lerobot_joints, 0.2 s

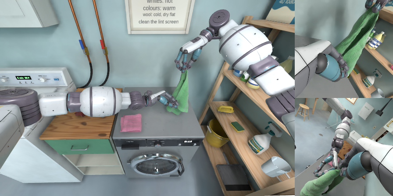R joints 90 37 -48 73 112 -101 -64, 742 -201 1235, -4 14 -99, -26 96 15, 0, tips 22 47 154, 31 65 156, 6 68 153. L joints 92 34 -101 100 53 -5 96, 669 -170 1032, -27 -86 -44, -95 30 -1, 0, tips 20 -51 153, 31 -65 155, 6 -64 154. Torso joints 531. Base. Head 0 40. Camera 160 0 1517, 76 0 -64, 0 -100 0
{"right_j1.pos": 89.5, "right_j2.pos": 37.4, "right_j3.pos": -48.4, "right_j4.pos": 72.8, "right_j5.pos": 112.3, "right_j6.pos": -101.0, "right_j7.pos": -64.3, "right_grip.pos": 0, "right_thumb_x.pos": 21.5, "right_thumb_y.pos": 47.1, "right_thumb_z.pos": 154.2, "right_index_x.pos": 30.8, "right_index_y.pos": 65.3, "right_index_z.pos": 155.7, "right_middle_x.pos": 5.9, "right_middle_y.pos": 67.5, "right_middle_z.pos": 152.9, "left_j1.pos": 91.6, "left_j2.pos": 33.5, "left_j3.pos": -101.0, "left_j4.pos": 99.7, "left_j5.pos": 53.1, "left_j6.pos": -4.7, "left_j7.pos": 96.2, "left_grip.pos": 0, "left_thumb_x.pos": 20.0, "left_thumb_y.pos": -51.5, "left_thumb_z.pos": 152.8, "left_index_x.pos": 31.0, "left_index_y.pos": -65.0, "left_index_z.pos": 154.6, "left_middle_x.pos": 5.7, "left_middle_y.pos": -63.6, "left_middle_z.pos": 154.3, "t1.pos": 531.2, "forward.pos": 0.0, "left.pos": 0.0, "turn_left.pos": 0.0, "pan.pos": 0.0, "tilt.pos": 40.1}

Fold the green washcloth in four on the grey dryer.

{"right_j1.pos": 89.5, "right_j2.pos": 37.4, "right_j3.pos": -48.4, "right_j4.pos": 72.8, "right_j5.pos": 112.3, "right_j6.pos": -101.0, "right_j7.pos": -64.3, "right_grip.pos": 0, "right_thumb_x.pos": 22.8, "right_thumb_y.pos": 64.7, "right_thumb_z.pos": 148.6, "right_index_x.pos": 29.2, "right_index_y.pos": 52.2, "right_index_z.pos": 151.0, "right_middle_x.pos": 5.9, "right_middle_y.pos": 67.4, "right_middle_z.pos": 152.9, "left_j1.pos": 91.6, "left_j2.pos": 33.5, "left_j3.pos": -101.0, "left_j4.pos": 99.7, "left_j5.pos": 53.1, "left_j6.pos": -4.7, "left_j7.pos": 96.2, "left_grip.pos": 0, "left_thumb_x.pos": 21.5, "left_thumb_y.pos": -57.0, "left_thumb_z.pos": 150.8, "left_index_x.pos": 30.4, "left_index_y.pos": -59.0, "left_index_z.pos": 153.1, "left_middle_x.pos": 5.8, "left_middle_y.pos": -59.9, "left_middle_z.pos": 153.8, "t1.pos": 531.2, "forward.pos": 0.0, "left.pos": 0.0, "turn_left.pos": 0.0, "pan.pos": 0.0, "tilt.pos": 40.1}
